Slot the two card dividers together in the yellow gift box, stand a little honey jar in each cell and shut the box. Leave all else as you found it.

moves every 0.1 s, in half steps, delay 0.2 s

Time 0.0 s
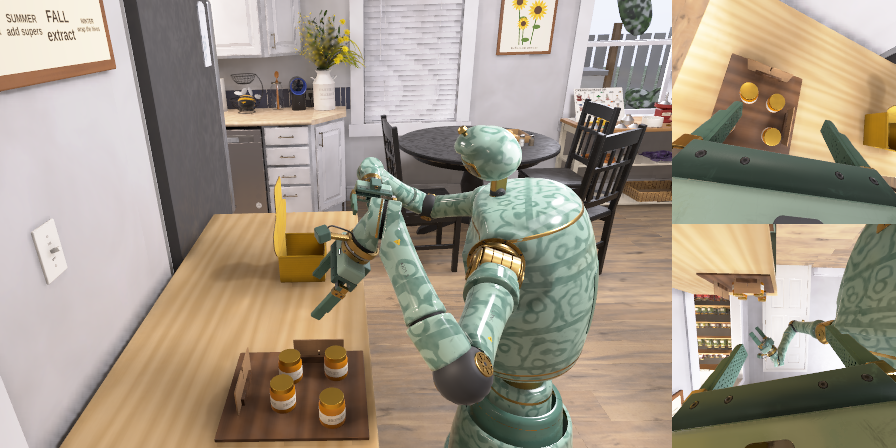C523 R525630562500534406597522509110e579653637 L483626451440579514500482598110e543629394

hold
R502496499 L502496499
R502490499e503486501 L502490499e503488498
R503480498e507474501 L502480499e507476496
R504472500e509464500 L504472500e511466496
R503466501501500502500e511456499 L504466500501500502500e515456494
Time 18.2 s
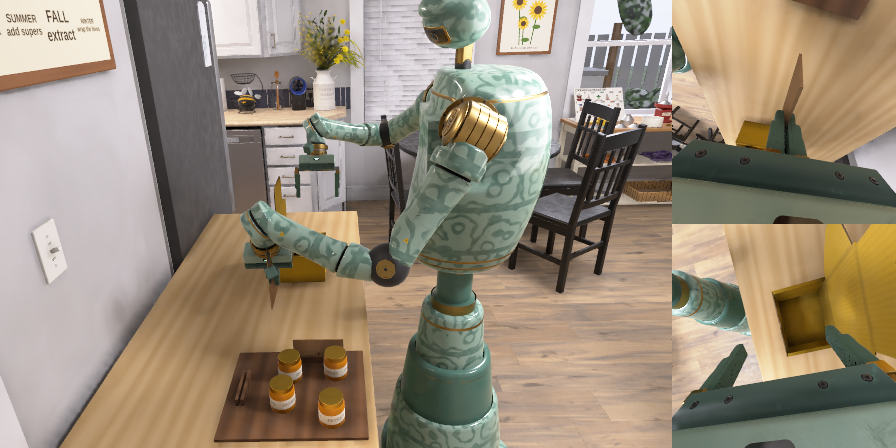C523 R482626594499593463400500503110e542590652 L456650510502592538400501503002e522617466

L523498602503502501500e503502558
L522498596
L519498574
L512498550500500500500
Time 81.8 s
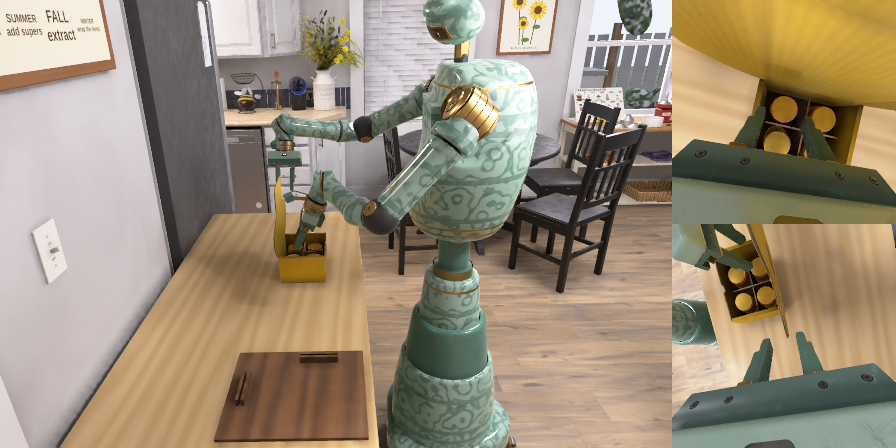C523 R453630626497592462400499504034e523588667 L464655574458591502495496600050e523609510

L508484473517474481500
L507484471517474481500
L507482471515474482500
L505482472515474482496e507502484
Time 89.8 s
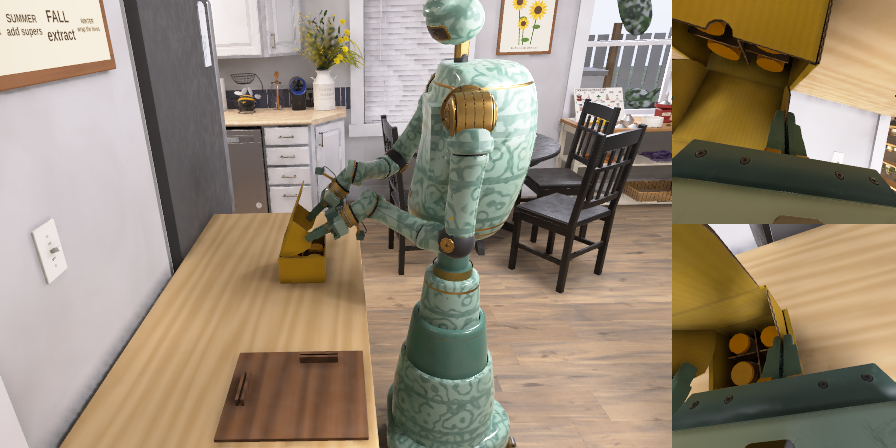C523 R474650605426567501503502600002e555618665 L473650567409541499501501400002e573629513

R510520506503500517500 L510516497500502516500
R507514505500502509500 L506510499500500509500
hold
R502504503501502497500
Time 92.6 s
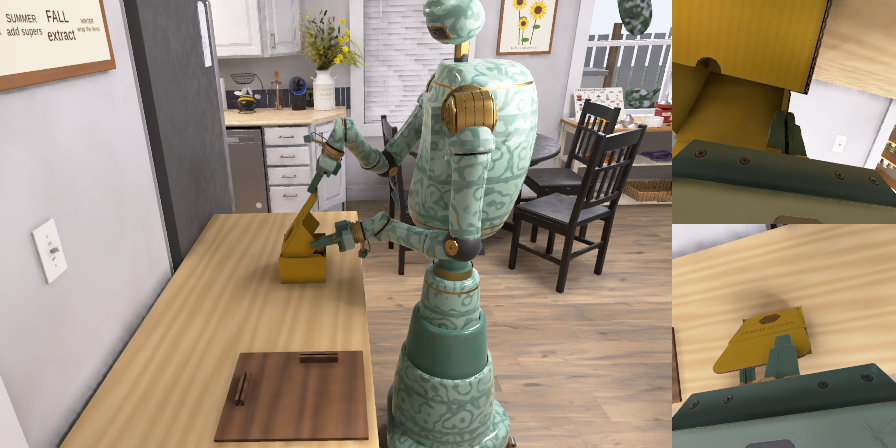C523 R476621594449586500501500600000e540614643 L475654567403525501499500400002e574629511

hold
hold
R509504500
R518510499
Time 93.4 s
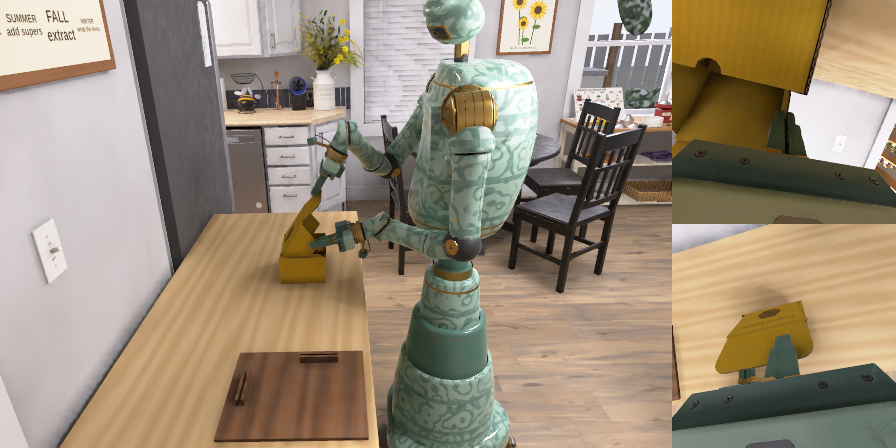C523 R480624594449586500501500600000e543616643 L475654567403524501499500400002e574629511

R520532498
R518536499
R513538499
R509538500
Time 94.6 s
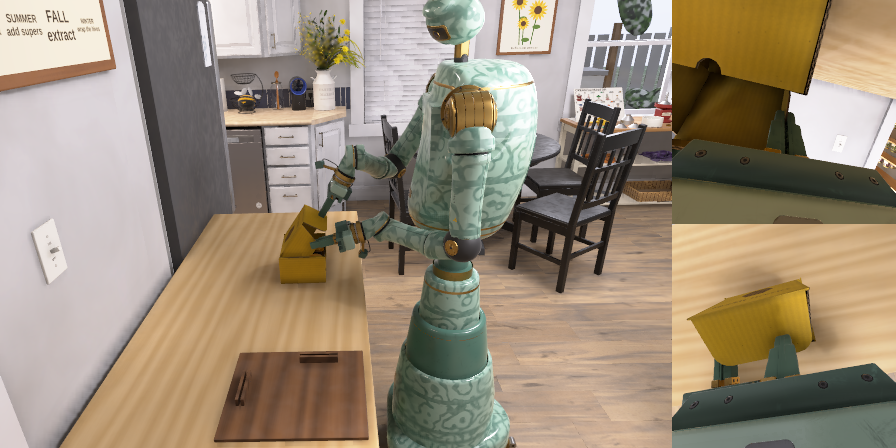C523 R484642594450586500501500600000e548618652 L475654567403525501499500400002e574629511

R498500497500498500500 L502500499501500497513
R499500494 L503500498
R499500494500498500500 L520494498502498499500
L540488498
L552486494498502497500
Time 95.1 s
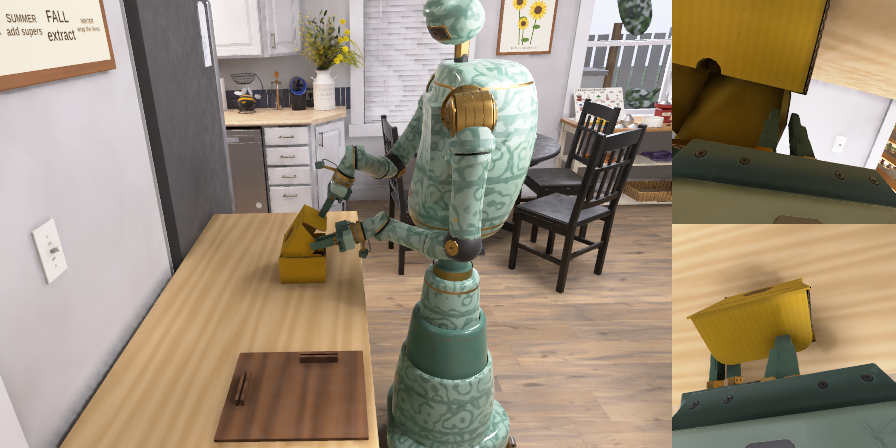C523 R484642594450586500500500600000e548618651 L476654566403525501499500400015e575629510

L550484483496506493500
L531488466495514487500e516486438
L510490453493520479500e493482419
R500506500 L496490452491522475500e476478417
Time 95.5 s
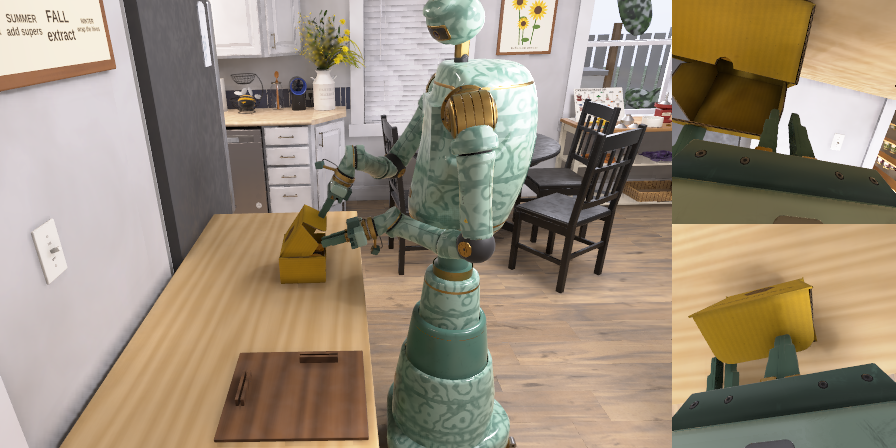C523 R484642594450586499499500600000e548618651 L486651564405530503496499400015e583627502

R503512501 L490488458491522475497
R503514501 L482484471491522475500
R503514501 L473480485490524474500
R503514501 L464478497490524474500
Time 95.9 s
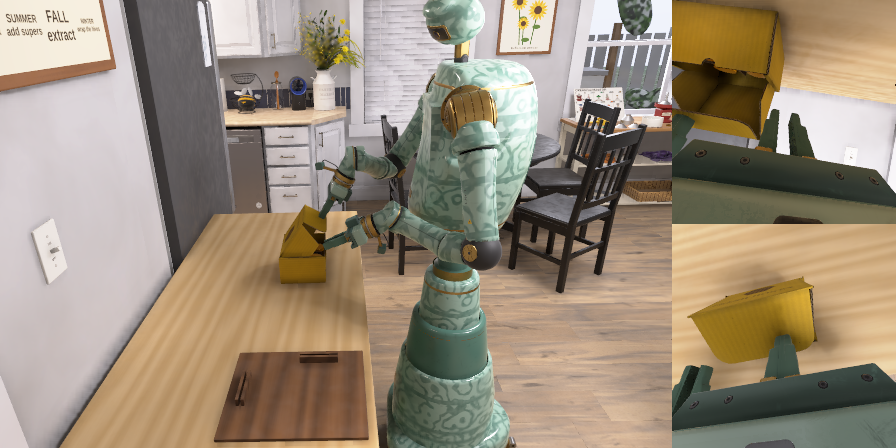C523 R484643594450586499499500600000e548618652 L486649554413547516479494402012e575622486

R501514502 L457476508491524473497
R500510500 L454472512490524474500
L454472512490524474500
L456472511491522473500
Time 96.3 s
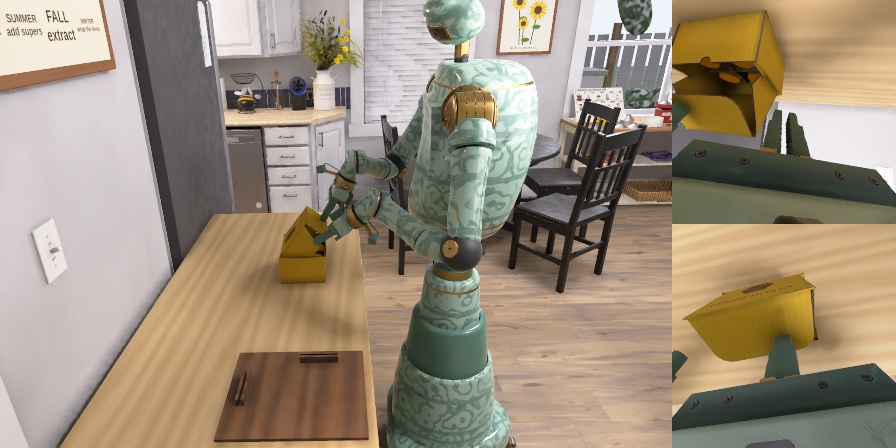C523 R485646594450586499499500600000e549619653 L477643554428564526461493408008e557618482

L459472512491522473492
L462476514491524473500
L466478521491522475500
L471482542494518481500
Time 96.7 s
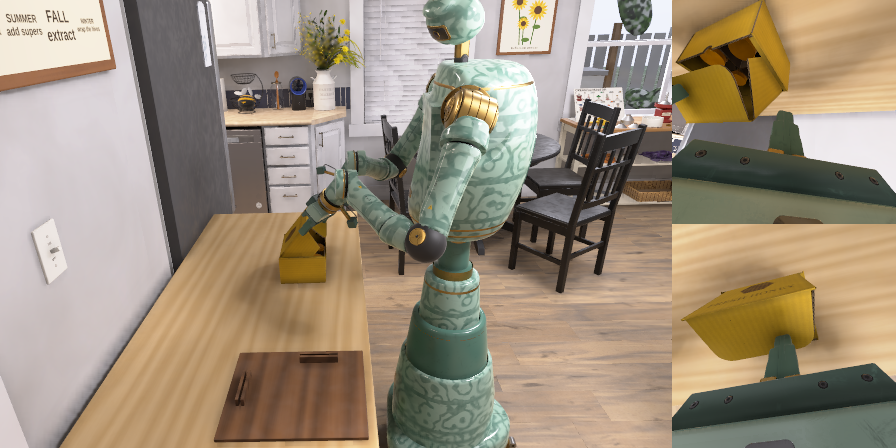C523 R485646594449586500499500600000e549619653 L469638556444577530447495416000e542613483

L477488561497512486500
L490502572
L504514571
L513524548500500500500
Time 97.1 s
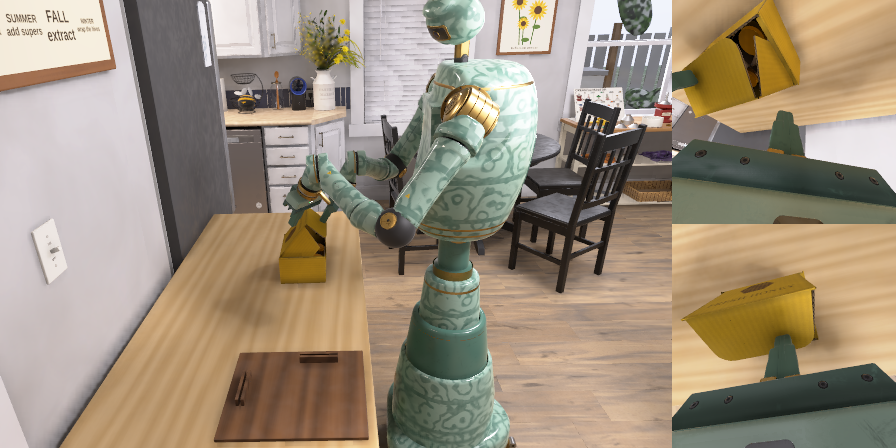C523 R485646594450586500499500600000e549619653 L461634566462586533435500424000e526608496

R500502500 L518530520
R500510500e496496509 L523526503
R500520500 L522518499
R498526501 L519514501
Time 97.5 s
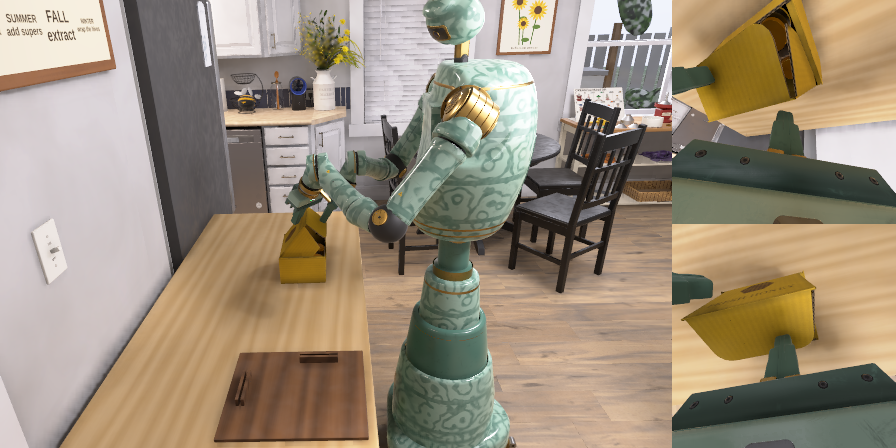C523 R485646593449586499499500600000e549618653 L464640575462587532435500424000e527611500

R495526503 L519514501
R494524501 L516512500
R494520501 L514510501
R496516500 L513508499
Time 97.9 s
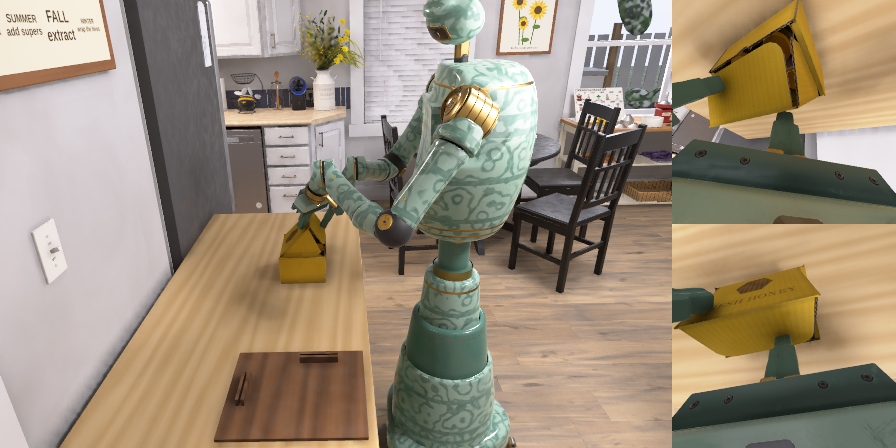C523 R484652594450587499499500600000e549618654 L468643575461586532435499424000e530612499

R500514500 L512508500
R502508499
L504502500
R500500500
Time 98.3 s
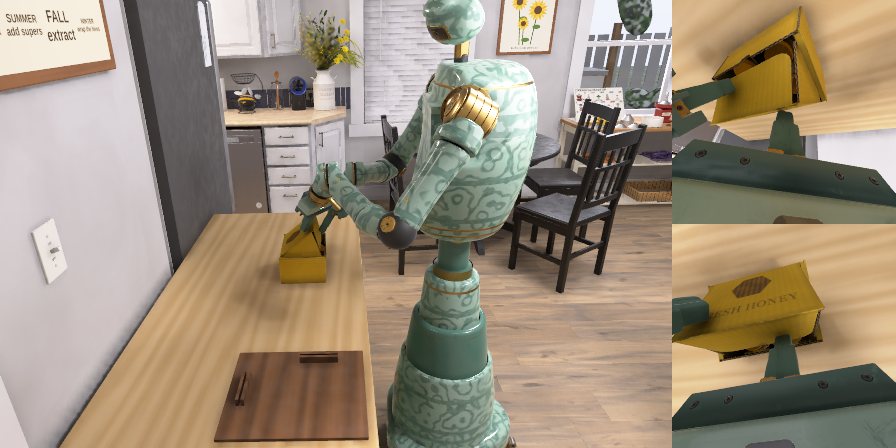C523 R484655594450586500499500600000e549618654 L470645575461586532435499424000e531613499

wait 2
L506504499
R501498497 L511510499
R501498497500502500500 L515514498
R502496499 L516516500
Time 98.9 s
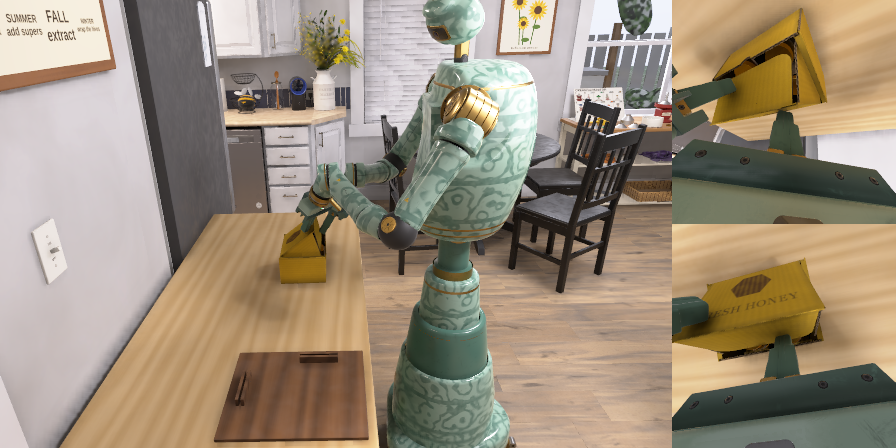C523 R484655594450586500499500600000e549618654 L470645575462586532435500424000e532613498

R514488501 L516516500
R527478508501500502514 L514516501
R526472534 L513516499
R518472561500500500524e518494556 L512514500
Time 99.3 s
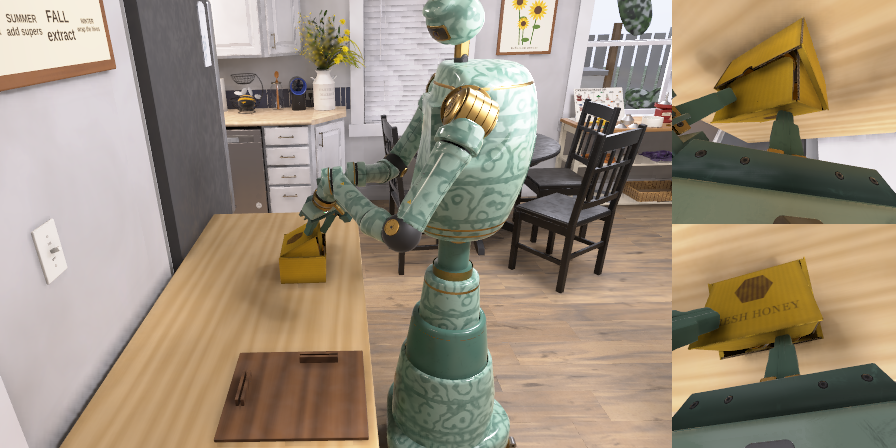C523 R486654594450586500500500600000e551619655 L473649575461586532435499424000e534615498

R509472580e515484572 L512516500
R501474587500500500514e516480574 L512520500
R499476583e517476571 L512524500
R501478575500500500506 L512526500
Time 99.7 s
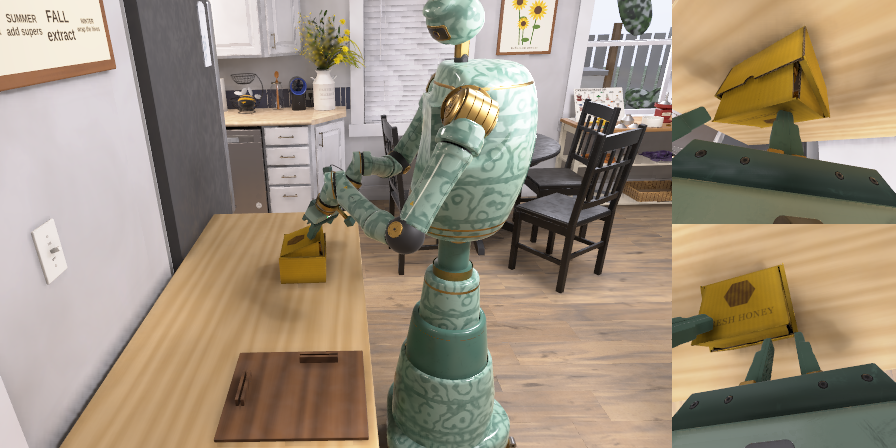C523 R489647607449586500500500600043e555617669 L475652575462586532435499424000e537616497

R500482557 L511526499
R499488539 L511528499
R499494519 L509526500
L504520500
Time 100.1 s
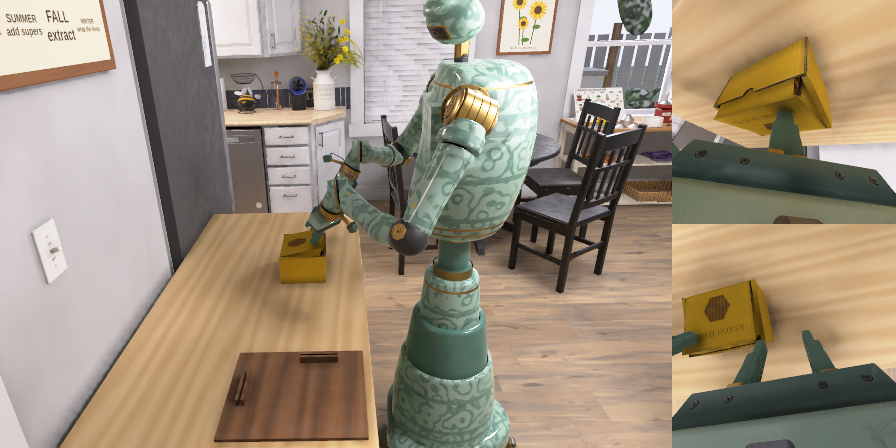C523 R489643621449586499500501600050e558613678 L477657575461586533435499424000e538617497

L502516499
L502512499
R501500502 L502508499
L502506499
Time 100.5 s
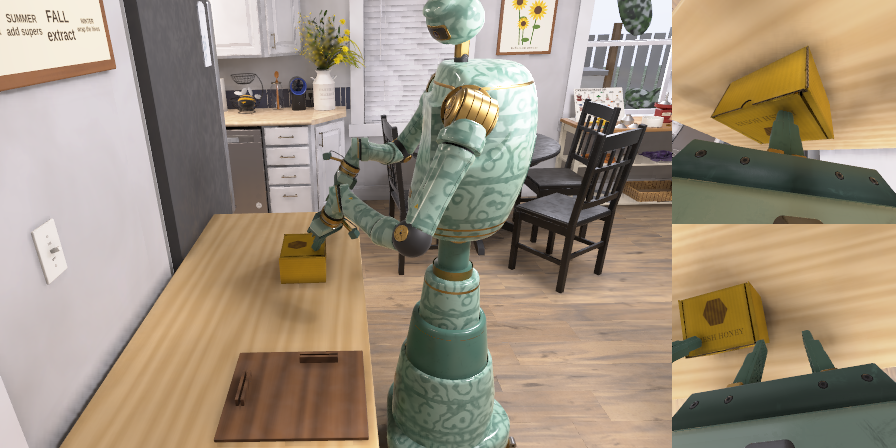C523 R489643623449586499500501600050e559612680 L478662575462586533435500424000e540618497

hold
L500502500
hold
hold
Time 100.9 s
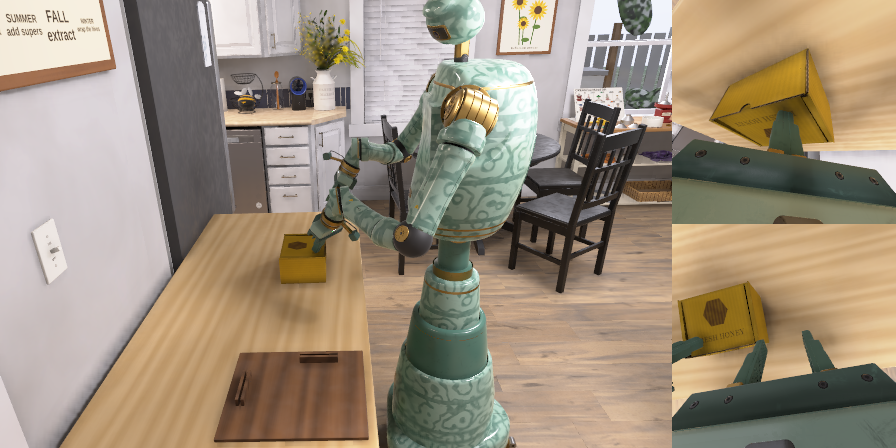C523 R489643623449586500500500600050e559612680 L478663574462587533435500424000e540618497

L502480499
L501458493500500500512
L502444471
L507442448500500500517
L512450427
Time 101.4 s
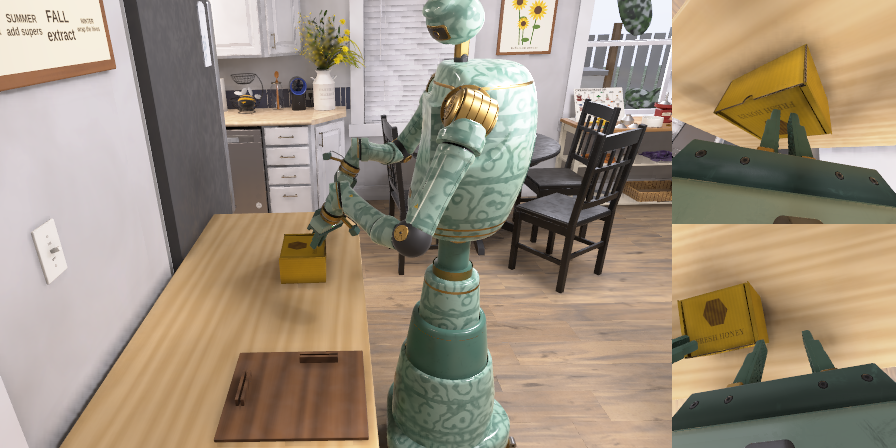C523 R489643623449586499500501600050e559612680 L478655572462587532435500424012e539616494

L514462414500500500514
L514472412
L512474420500500500507
L509480438
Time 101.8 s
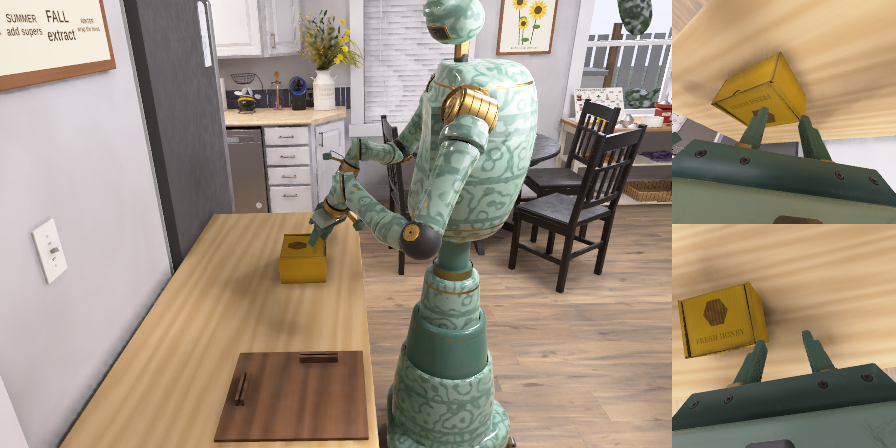C523 R489643623449586499500500600050e559612680 L480647557461586532435499424043e542612482

L506486458
L504492479
hold
L500500500
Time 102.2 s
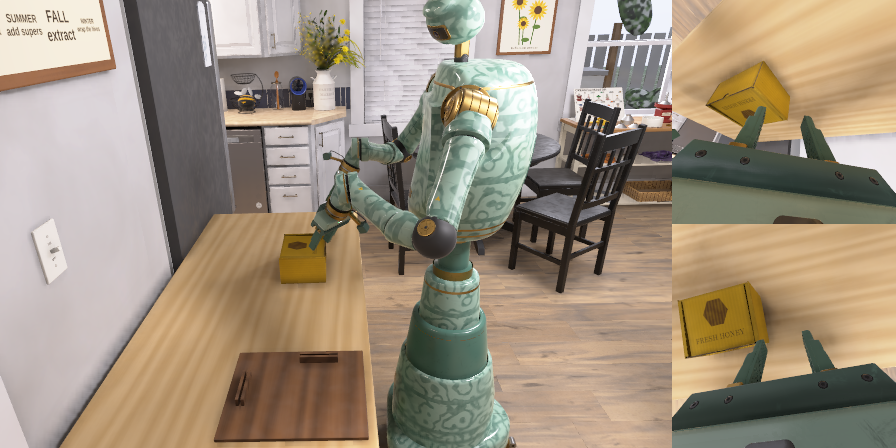C523 R489643623449586500500500600050e559612680 L482643545462586533435500424050e546604470

hold
hold
hold
hold
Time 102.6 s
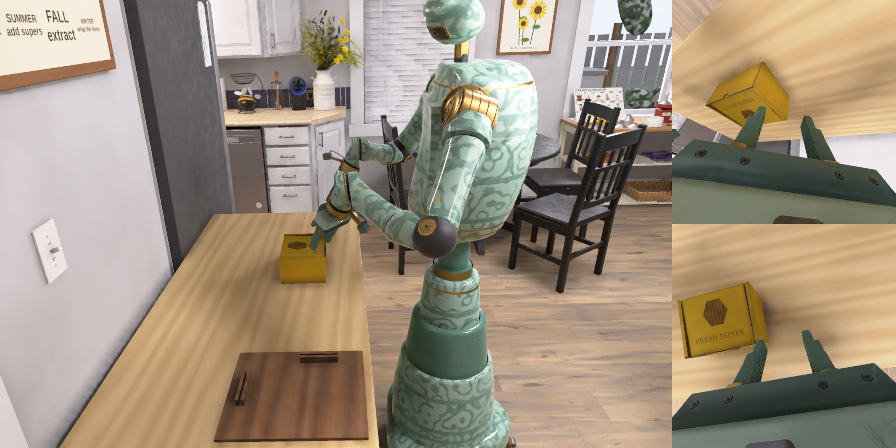C523 R489643623449586500500500600050e559612680 L482643544462586533435500424050e547604469

hold
hold
hold
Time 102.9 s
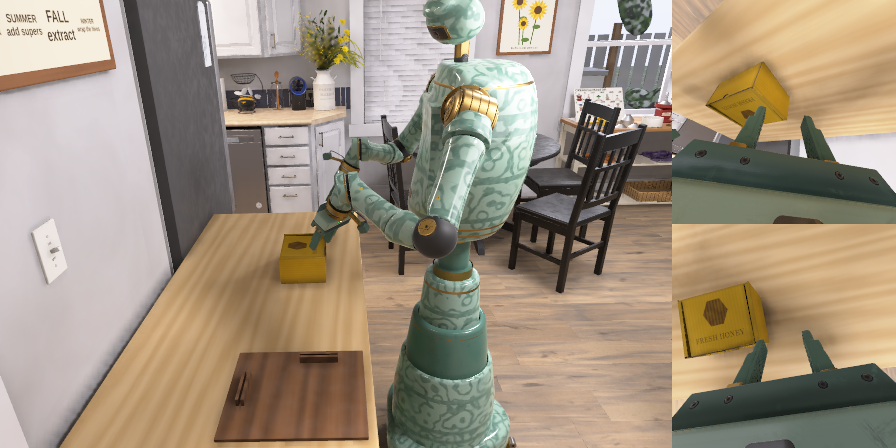C523 R489643623449586500500500600050e559612680 L482643544462586533435500424050e546604469

hold
hold
hold
hold
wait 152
done
